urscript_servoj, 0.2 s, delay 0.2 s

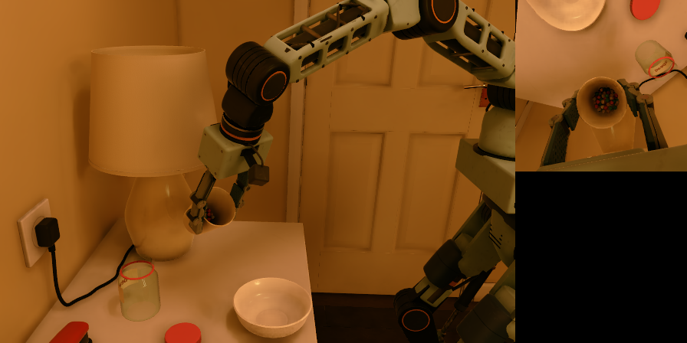R joints -27 59 14 51 -38 70 -88, 666 281 955, 27 -29 -92, 71 71 -1, 66. Torso joints 366. Camera 566 958 1296, 3 -93 -35, -100 -4 1
servoj([-0.4692, 1.0370, 0.2471, 0.8923, -0.6579, 1.2298, -1.5414])
rq_move(134)
set_torso([0.366])

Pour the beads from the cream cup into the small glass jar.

servoj([-0.5316, 1.0540, 0.1788, 0.9472, -0.8785, 0.9599, -1.6783])
rq_move(152)
